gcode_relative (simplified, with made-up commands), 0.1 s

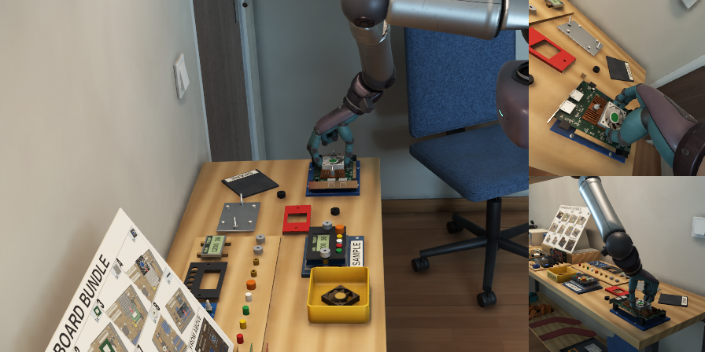R 506 -209 870, 0 0 -100, 100 3 0, 45, tips 14 16 124, 23 76 125, 6 76 125, -10 42 56, -22 42 51. Base. Camera 335 1633 1756, 16 -88 -44, -99 -14 -8

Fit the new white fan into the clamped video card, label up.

G91 G1 X-0.1 Y0.1 Z-0.4 A0.0 B0.0 C0.0 S30.3
